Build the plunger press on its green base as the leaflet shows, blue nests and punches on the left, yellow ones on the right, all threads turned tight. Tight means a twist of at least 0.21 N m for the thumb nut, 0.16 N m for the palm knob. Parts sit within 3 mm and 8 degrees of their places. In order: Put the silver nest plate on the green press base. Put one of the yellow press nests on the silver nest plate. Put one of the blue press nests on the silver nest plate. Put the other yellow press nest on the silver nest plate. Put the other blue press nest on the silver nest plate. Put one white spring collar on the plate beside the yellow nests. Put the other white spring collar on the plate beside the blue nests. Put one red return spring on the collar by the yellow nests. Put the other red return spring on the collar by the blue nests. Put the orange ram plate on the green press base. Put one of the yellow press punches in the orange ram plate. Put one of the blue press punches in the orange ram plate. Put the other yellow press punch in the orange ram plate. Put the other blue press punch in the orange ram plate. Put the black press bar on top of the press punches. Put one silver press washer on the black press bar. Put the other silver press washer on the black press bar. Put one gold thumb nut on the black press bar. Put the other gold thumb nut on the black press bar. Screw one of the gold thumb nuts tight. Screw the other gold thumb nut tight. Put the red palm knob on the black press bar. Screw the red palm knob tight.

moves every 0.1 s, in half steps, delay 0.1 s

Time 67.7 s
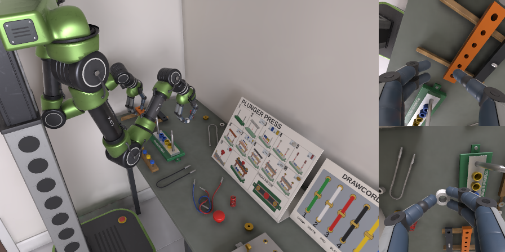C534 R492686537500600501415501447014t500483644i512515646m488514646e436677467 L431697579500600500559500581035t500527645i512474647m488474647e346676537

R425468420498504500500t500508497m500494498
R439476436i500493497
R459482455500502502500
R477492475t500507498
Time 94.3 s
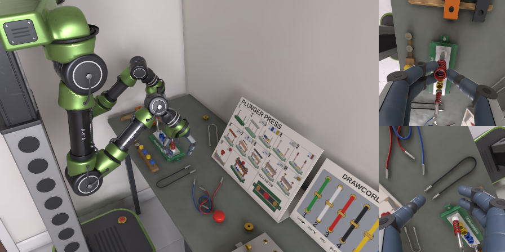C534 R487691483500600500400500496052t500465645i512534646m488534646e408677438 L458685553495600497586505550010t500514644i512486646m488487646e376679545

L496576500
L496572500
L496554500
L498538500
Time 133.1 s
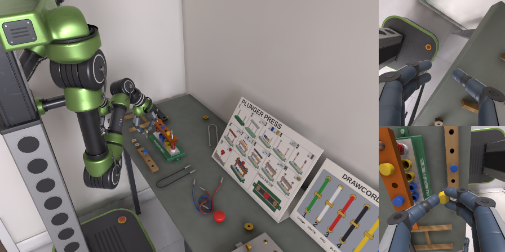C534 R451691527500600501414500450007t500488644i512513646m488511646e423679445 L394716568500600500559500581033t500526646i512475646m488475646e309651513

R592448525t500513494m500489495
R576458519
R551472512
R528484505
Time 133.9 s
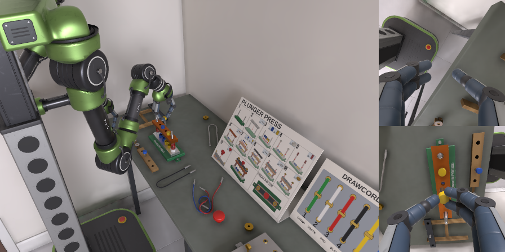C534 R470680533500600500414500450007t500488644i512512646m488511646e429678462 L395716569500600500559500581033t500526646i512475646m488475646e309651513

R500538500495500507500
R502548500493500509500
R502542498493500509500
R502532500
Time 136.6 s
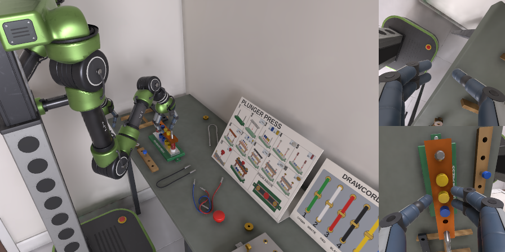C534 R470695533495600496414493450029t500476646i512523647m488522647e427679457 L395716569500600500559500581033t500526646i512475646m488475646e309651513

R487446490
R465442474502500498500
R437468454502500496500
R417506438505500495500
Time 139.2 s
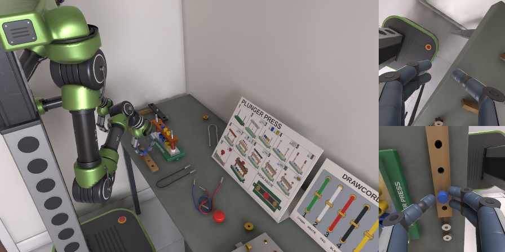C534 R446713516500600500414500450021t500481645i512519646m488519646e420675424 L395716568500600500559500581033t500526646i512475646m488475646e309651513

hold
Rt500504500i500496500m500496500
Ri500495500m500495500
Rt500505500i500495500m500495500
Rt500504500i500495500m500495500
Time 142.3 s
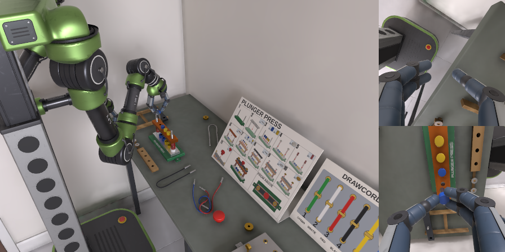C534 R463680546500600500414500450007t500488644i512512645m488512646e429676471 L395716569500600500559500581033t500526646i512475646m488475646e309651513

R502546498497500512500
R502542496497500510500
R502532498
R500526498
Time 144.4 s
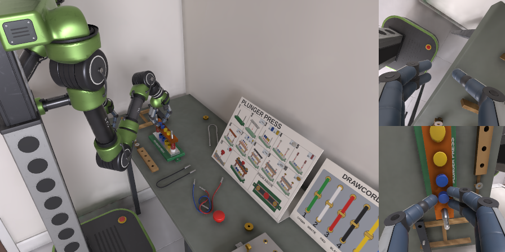C534 R463695545493600498414493450020t500482644i512519646m488519647e428678465 L395716569500600500559500581033t500526646i512475646m488475646e309651513

Rt500494501
hold
hold
R500496498t500501500
R500478498
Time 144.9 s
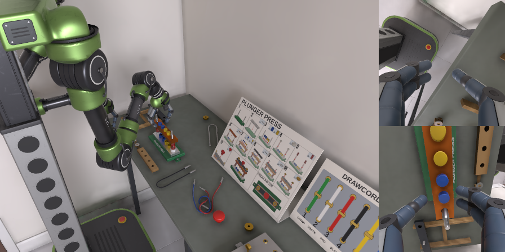C534 R463695546493600498414493450046t500468646i512530646m488531647e428678465 L395716569500600500559500581033t500526646i512475646m488475646e309651513

R496460503
R480458532
R460470566500500498500
R443494592
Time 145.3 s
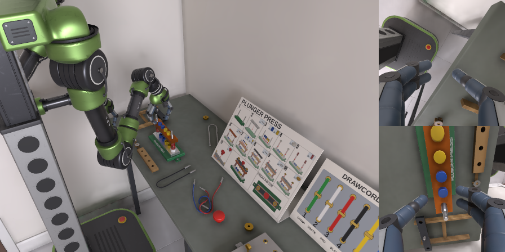C534 R462691546493600498414493450046t500468646i512530646m488531647e429677468 L395716569500600500559500581033t500526646i512475646m488475646e309651513

R435512605500500496500
R430522608502500496500
R432526609502500496500
R438530609502500496500
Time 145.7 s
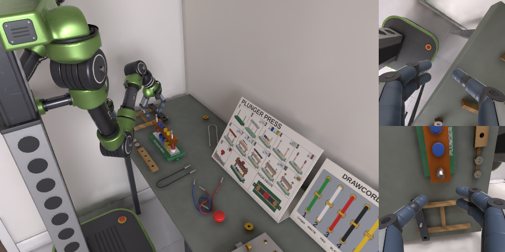C534 R452691563495600498414495450046t500468646i512530646m488531647e428674480 L395717569500600500559500581033t500526646i512475646m488475646e309651513

R450534613502500496500
R472540615
R496544616504500497500
R523548610504500497500
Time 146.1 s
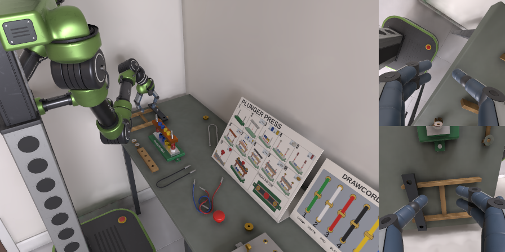C534 R443696580497600498414497450046t500468646i512530646m488531647e426668493 L394716569500600500559500581033t500526646i512475646m488475646e309651513

R543548598504500497500
R551544579
R547534558
R532520534502500498500
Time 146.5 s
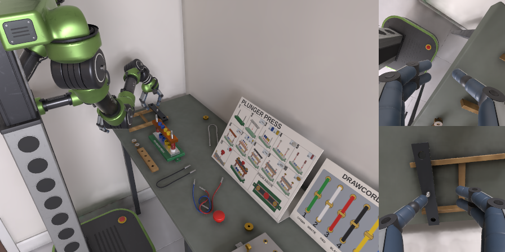C534 R448705600499600499414499450046t500468646i512530646m488531647e427660507 L395717569500600500559500581033t500526646i512475646m488475646e309651513

hold
R506502503
hold
hold
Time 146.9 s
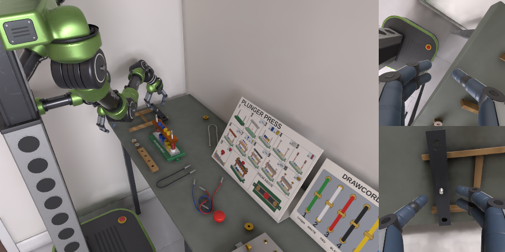C534 R452708605500600499414500450046t500468646i512530646m488531647e429657511 L395717569500600500559500581033t500526646i512475646m488475646e309651513

hold
R500514496t500502499i500499500m500498499
R502530496502500500500t500509498i500494499m500493499
R502538496t500503500i500498500m500498500
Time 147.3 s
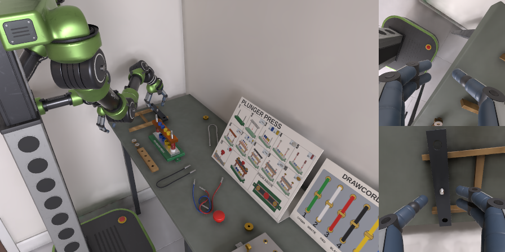C534 R452709605500600500414500450044t500469645i512530646m488530646e429657510 L395717569500600500559500581033t500526646i512475646m488475646e309651513

R502536496t500509498i500493499m500493499
R500530498t500497501i500501501m500502501
R500524496
R500516498m500503501
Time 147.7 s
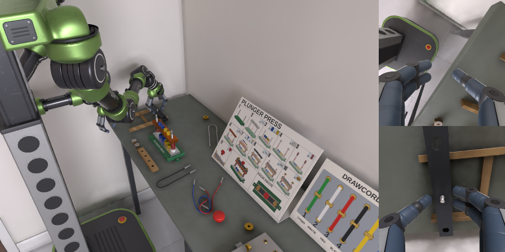C534 R452715605500600500414500450035t500474645i512526646m488526646e429657510 L395717569500600500559500581033t500526646i512475646m488475646e309651513

hold
hold
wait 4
R498496498
hold
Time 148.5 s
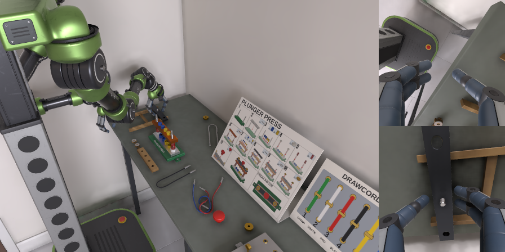C534 R452717605500600500414500450040t500471645i512528647m488528647e429657510 L395717569500600500559500581033t500526646i512475646m488475646e309651513

hold
R500498496
hold
hold
Rt500504500i500496500m500496500
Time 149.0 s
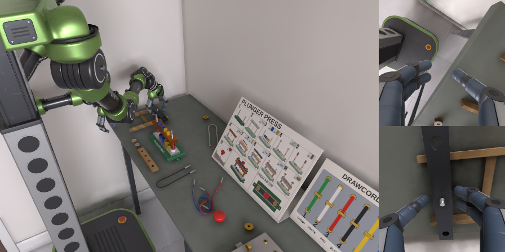C534 R452717605500600500414500450040t500471645i512528647m488528647e429657510 L395717569500600500559500581033t500526646i512475646m488475646e309651513

Rt500505500i500495500m500495500
Rt500505500i500495500m500495500
Rt500505500i500495500m500495500
Rt500505500i500495500m500495500
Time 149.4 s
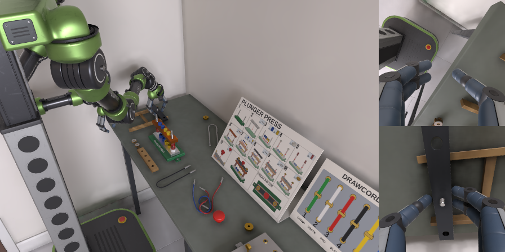C534 R452717604500600500414500450031t500476645i512523647m488523647e429657510 L395717569500600500559500581033t500526646i512475646m488475646e309651513

Rt500503499i500497499m500497499
Rt500510496i500491497m500491497
Rt500518492i500485494m500485494
Rt500519492i500484494m500484494
Rt500520491i500483494m500483494
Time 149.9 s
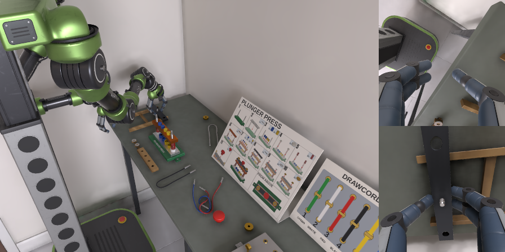C534 R452717604500600500414500450025t500479644i512521646m488521646e429657510 L395717569500600500559500581033t500526646i512475646m488475646e309651513

Rt500521491i500482494m500482494
Ri500482493m500481493
R500494498i500481493
R505478493
R512458483
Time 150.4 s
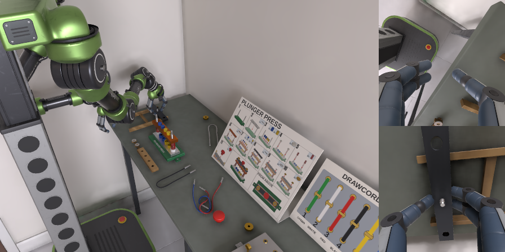C534 R452717604500600500414500450024t500480644i512521646m488521646e429657510 L395717569500600500559500581033t500526646i512475646m488475646e309651513

R531442459
R550432436 L500498496
R565434413
R572436406
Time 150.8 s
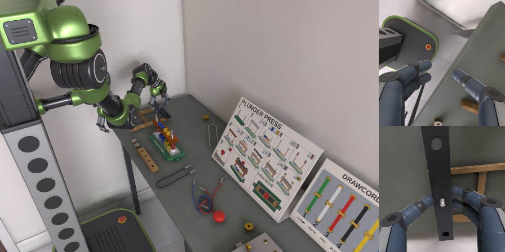C534 R458708598500600501414500450024t500480644i512521646m488521646e431661505 L395717569500600500559500581033t500526646i512475646m488475646e309651513

R570440402
R567440399
R553440392
R540438386
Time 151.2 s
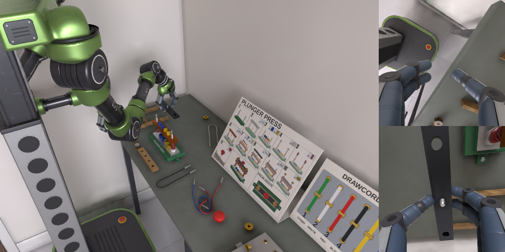C534 R470698581500600501414500450024t500480644i512521646m488521646e434667494 L395716569500600500559500581033t500526646i512475646m488475646e309651513

R520438382
R505438380
R488440380
R478444379
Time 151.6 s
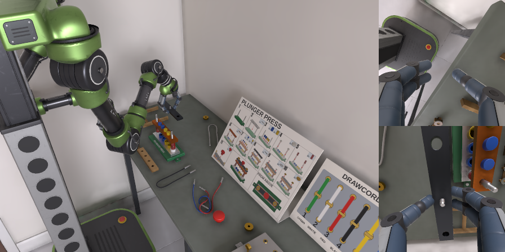C534 R474688562500600501414501450024t500480644i512521646m488521646e434673482 L395716569500600500559500581033t500526646i512475646m488475646e309651513

R470450378
R470462382
R476488402
R482512429
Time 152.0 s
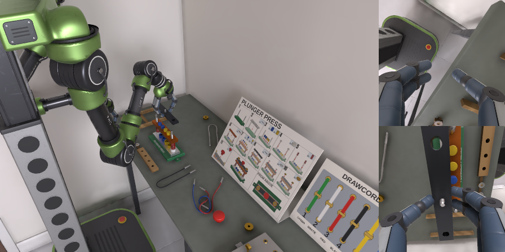C534 R469681542500600501414501450024t500480644i512521646m488521646e431677470 L395716568500600500559500581033t500526646i512475646m488475646e309651513

R489520460
hold
hold
hold
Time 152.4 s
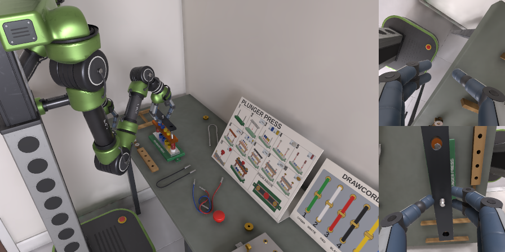C534 R468683535500600501414500450024t500480644i512521646m488521646e428678461 L395716568500600500559500581033t500526646i512475646m488475646e309651513

hold
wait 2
R500500500
hold
hold
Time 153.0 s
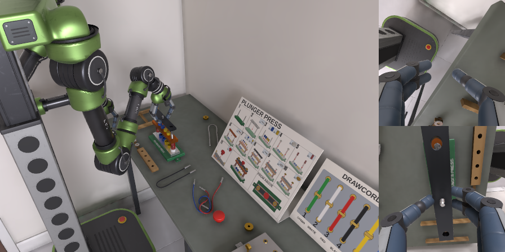C534 R468684535500600500414500450024t500480644i512521646m488521646e428678461 L395716568500600500559500581033t500526646i512475646m488475646e309651513

hold
hold
R498508498500500502500
R500520498500500504500
R500528498
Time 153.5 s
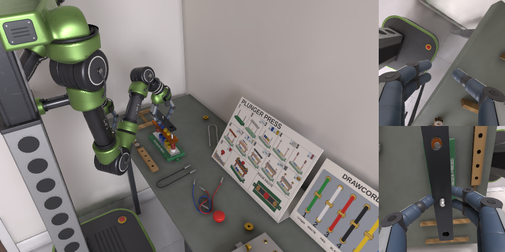C534 R468685535499600500414499450024t500480644i512521646m488521646e428678461 L395716568500600500559500581033t500526646i512475646m488475646e309651513

R500528500
R500526500
R498526498
R498524498
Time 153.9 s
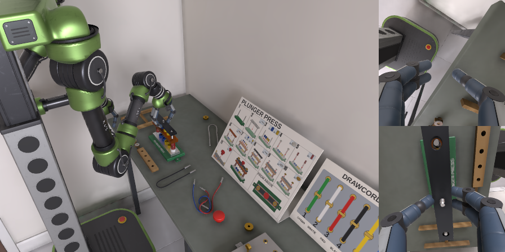C534 R468690536498600500414498450024t500480644i512521646m488521646e427679458 L395716568500600500559500581033t500526646i512475646m488475646e309651513

R498518498
R500510500
hold
hold
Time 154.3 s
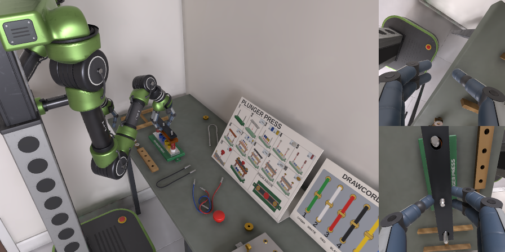C534 R468693535498600500414498450024t500480644i512521646m488521646e426679456 L395716568500600500559500581033t500526646i512475646m488475646e309651513

hold
R500500498t500510496i500490497m500490497 L515488490500504500500
Rt500501500i500499500m500499500 L535476478498512500500
Rt500499500i500501500m500501500 L561470461498522502500
R500496500t500498500i500503500m500503500 L583474448498528502500
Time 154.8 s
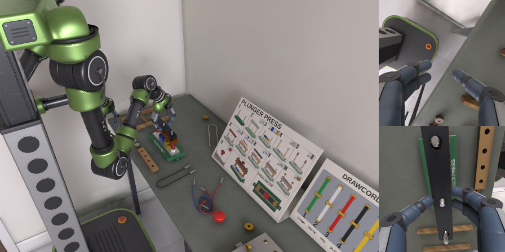C534 R468693535498600500414498450026t500479644i512521646m488521646e426679456 L397715567500600500560500580033t500526646i512475646m488475646e308652519

R500478500t500497500i500504500m500504500 L600478438498534502500
R500452498t500495500i500505500m500506500 L607482432498534502500
R503418492500502500500t500494501i500505500 L607486430498536504500
R511400479500504500500 L603490432498534504500
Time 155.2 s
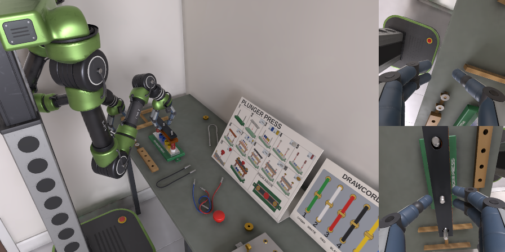C534 R468690536498600500414498450034t500475644i512525646m488526647e427679458 L412711558499600499574501568033t500526646i512475646m488475646e314662543

R530416451500512500500 L588498442498530502500
R552450420500518500500 L568506456498524502500
R567490399498524500500t500499500 L540508473
R572514390498526500500
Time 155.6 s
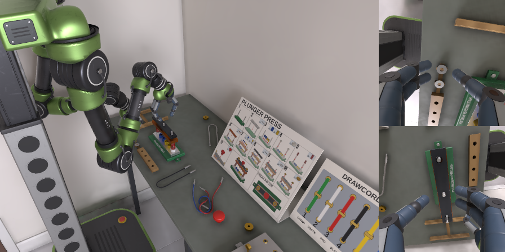C534 R472677529498600501411499455041t500471645i512529646m488529647e430678463 L428711548497600499585503553033t500526646i512475646m488475646e331671550

R572528388498528500500
R572534388498528498500
R572536388498528498500
R572536390498528498500
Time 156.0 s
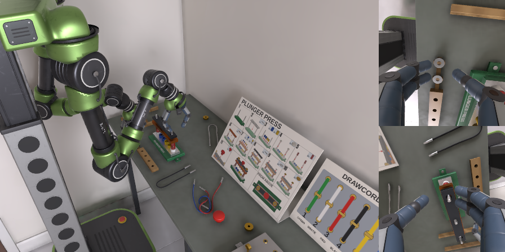C534 R485680511498600500405498469042t500470645i512529646m488529647e427679454 L430711547496600498586504551033t500526646i512475646m488475646e333672550

R574536390500528498500
R574536390500528498500 L500500498
R574538388498528498500
R574536388498526498500
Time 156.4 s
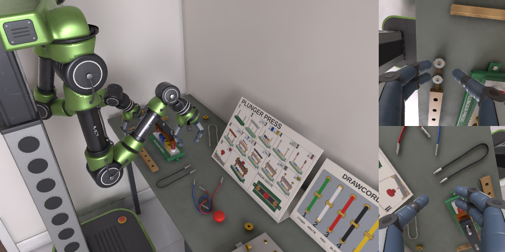C534 R497686492498600501401498485042t500470645i512529646m488529647e423679449 L430711547497600498586504551033t500526646i512475646m488475646e333672550

R574536390498526498500
R574536390498528498500
R574536390498528498500
R574536388498528498500
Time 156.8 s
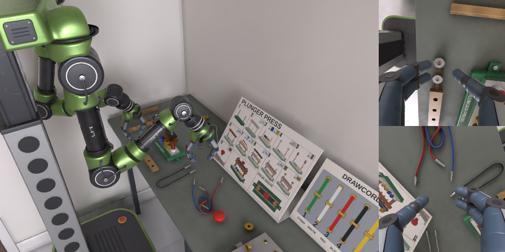C534 R510692474498600501400498500042t500470645i512529646m488529647e422679449 L430711547497600498586504551033t500526646i512475646m488475646e333672550

R574536388498528498500
R574536390498528498500
R574536390498528498500
R574536390498526498500
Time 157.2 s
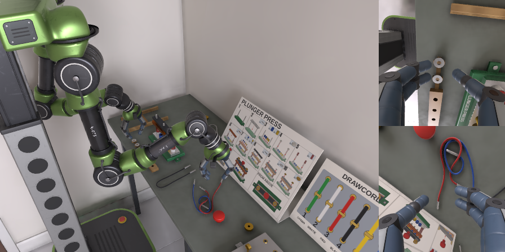C534 R522698455499600501401499517042t500470645i512529646m488529647e428679450 L430711547497600498586504551033t500526646i512475646m488475646e333672550

R574536390498526498500
R574536390498526498500
R571534394498526498500
R566532401498526498500
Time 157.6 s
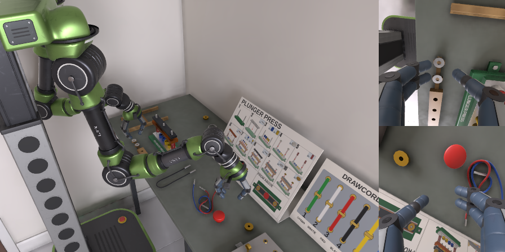C534 R535705437499600501405499532042t500470645i512529646m488529647e438678449 L430711546497600498586504551033t500526646i512475646m488475646e333672550

R554524422498520498500
R539518442498514498500
R527512459498510498500
R520508468498508498500
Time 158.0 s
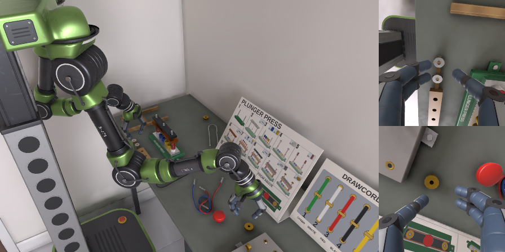C534 R544709424500600501410499543042t500470645i512529646m488529647e447676445 L430711546497600498586504551033t500526646i512475646m488475646e333672550

R513504479498506500500
hold
hold
hold
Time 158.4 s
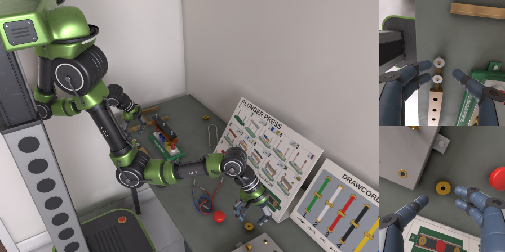C534 R548711418500600501412500547042t500470645i512529646m488529647e450675444 L430711546497600498586504551033t500526646i512475646m488475646e333672550

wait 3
R498498502 L496500502
hold
R496496502
L496498502
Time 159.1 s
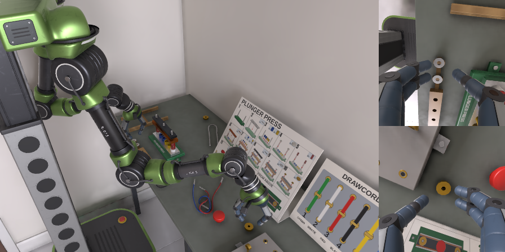C534 R548711419500600500412500547042t500470645i512529646m488529647e450675444 L430711547496600498586504551033t500526646i512475646m488475646e333672550

hold
hold
L498500500
L498508500t500497499i500501500m500501500
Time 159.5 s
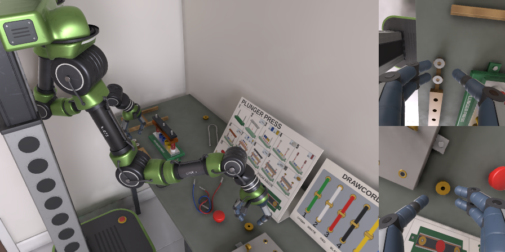C534 R547711419500600500412500547042t500470645i512529646m488529647e450675444 L430711547497600498586504551033t500526646i512475646m488475646e333672550

L498522500500502498500t500494498i500503499m500503499
L498534502t500498499i500501500m500501500
L498536502t500502501
L498532502i500499501m500499501
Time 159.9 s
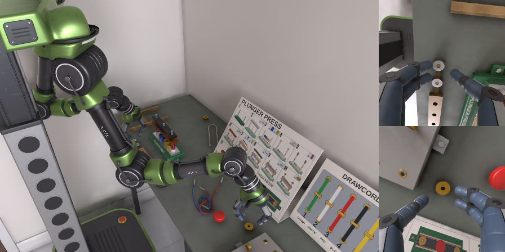C534 R547711419500600500412500547042t500470645i512529646m488529647e450675444 L430715547497600498586503550028t500522644i512477646m488477646e332672550

L498526500
L496520500
L498512500
hold
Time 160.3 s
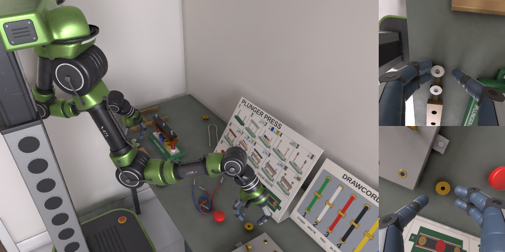C534 R547711419500600500412500547042t500470645i512529646m488529647e450675444 L430719547497600498586503550032t500525646i512476647m488476647e331671550

hold
Lt500496500i500504500m500504500
Lt500495500i500505500m500505500
Li500505500m500505500
L496502500t500495500i500505500m500505500
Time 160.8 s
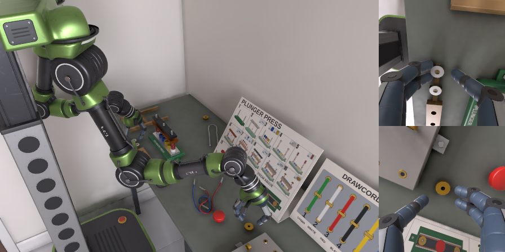C534 R547711419500600500412500547042t500470645i512529646m488529647e450675444 L430720547498600499586503550027t500523646i512479647m488479647e331671550

Lt500495500i500505500m500505500
Lt500495500i500505500m500505500
Lt500495500i500505500m500505500
Lt500497500i500506500m500506500
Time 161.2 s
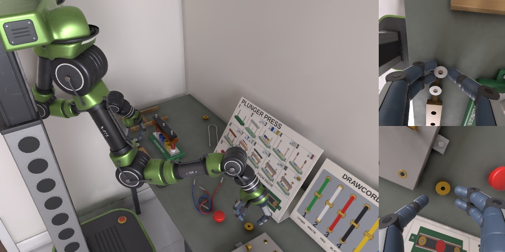C534 R547711419500600500412500547042t500470645i512529646m488529647e450675444 L430720547498600499586503550016t500518646i512484647m488484647e331671550

Lt500499499i500502499m500502499
Lt500497499i500502499m500502499
hold
Lt500497499
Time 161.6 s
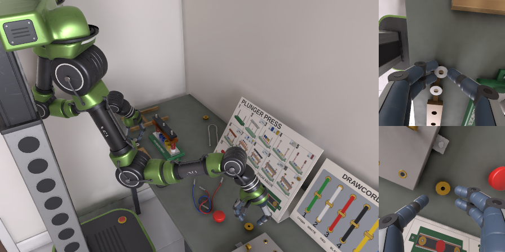C534 R547711419500600500412500547042t500470645i512529646m488529647e450675444 L430720547498600498586503550015t500517646i512485647m488485647e331671550

hold
hold
L498478500
L498450500
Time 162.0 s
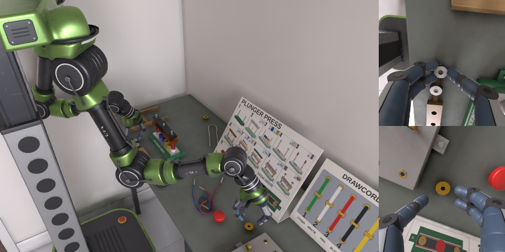C534 R547711419500600500412500547042t500470645i512529646m488529647e450675444 L430720547497600498586503550014t500517645i512485647m488485647e331671550

L500412500
L502388502
L516376504
L535376508
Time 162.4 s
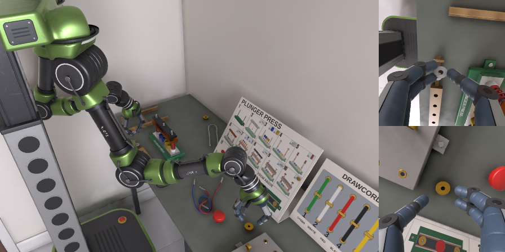C534 R547711419500600500412500547042t500470645i512529646m488529647e450675444 L430705547498600498586503550014t500517645i512485647m488485647e333672550

L563388514
L586404519
L602422520
L606436523
